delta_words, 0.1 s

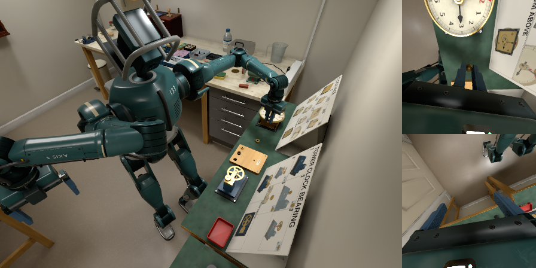R -420 519 265, 0 100 0, 72 0 69, 110. L 318 695 790, -1 100 0, 68 0 -73, 15. Base. Camera 1671, -2 71 71, 100 3 0

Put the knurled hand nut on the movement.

L right 25 down 1 away 52 ccw 13 close 15 B500500500
